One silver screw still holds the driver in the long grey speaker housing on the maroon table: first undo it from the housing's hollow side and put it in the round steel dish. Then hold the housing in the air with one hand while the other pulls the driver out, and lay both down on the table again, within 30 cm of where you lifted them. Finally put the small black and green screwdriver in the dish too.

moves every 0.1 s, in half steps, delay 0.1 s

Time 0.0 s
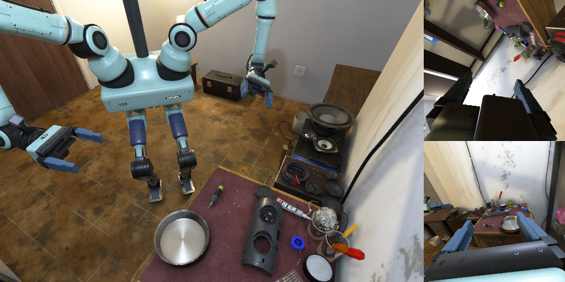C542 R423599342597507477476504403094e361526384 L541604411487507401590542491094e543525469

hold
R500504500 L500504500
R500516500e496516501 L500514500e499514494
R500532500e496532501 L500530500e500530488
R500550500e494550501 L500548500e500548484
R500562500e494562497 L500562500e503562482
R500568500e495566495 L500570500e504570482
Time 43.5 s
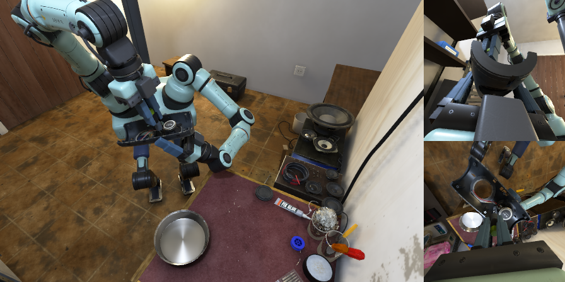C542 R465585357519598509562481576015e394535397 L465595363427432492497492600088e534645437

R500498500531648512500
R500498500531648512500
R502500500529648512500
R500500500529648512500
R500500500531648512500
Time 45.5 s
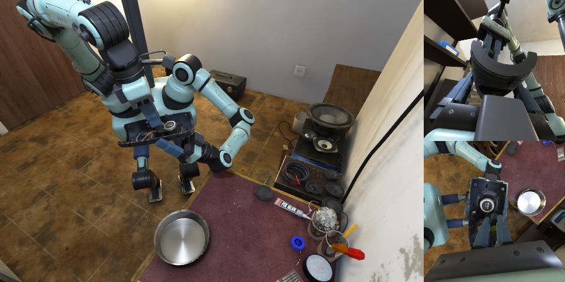C542 R465586357519598508545499411015e397532401 L465596363427432492497491600088e534645437

R500506502469350488500
R500506502469350488500
R500506500471348488500
R500506500471348488500
R502504502469348490500
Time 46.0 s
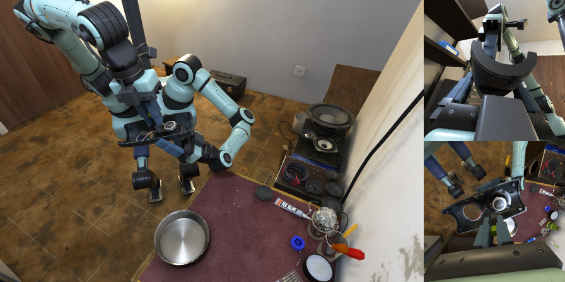C542 R465586357520598508598481493015e395533399 L465596363427432492497491600088e534645437

R502506502469350488500
R502506502469350488500
R500506502469350488500
R500506502469348488500
R500506502469348488500
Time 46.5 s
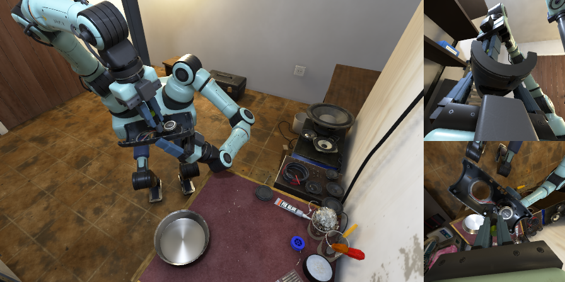C542 R465586357520598508554482582015e394534398 L465596363427432492497491600088e534645437

R502506502469348490500e492512483
R502506502469350490500
R502506502469350490500
R500506500471350488500
R500506500471348488500
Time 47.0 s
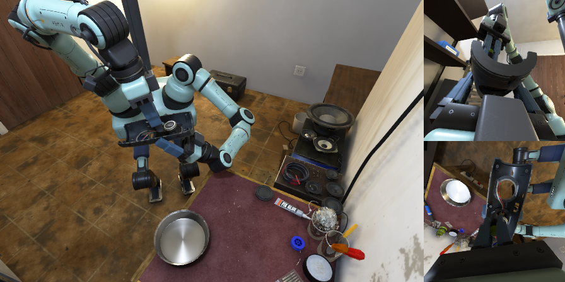C542 R465586357520598508456502590015e392536396 L465596363427432492497491600088e534645437

R500506500471348488500
R502506502469348490500
R502506502469350490500
R502506502469350490500
R502506500471350488500
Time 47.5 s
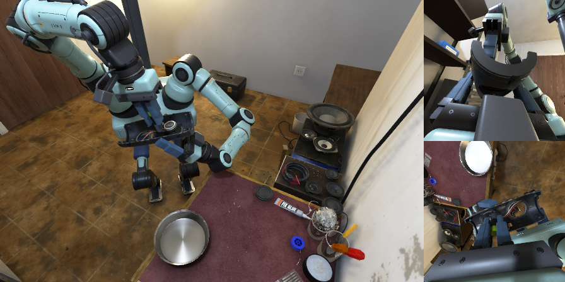C542 R465586357519598508402519508015e391538393 L465596363427432492497491600088e534645437

R500506500471356488500
R500506502479394491500
R500506500489438494500
hold
hold
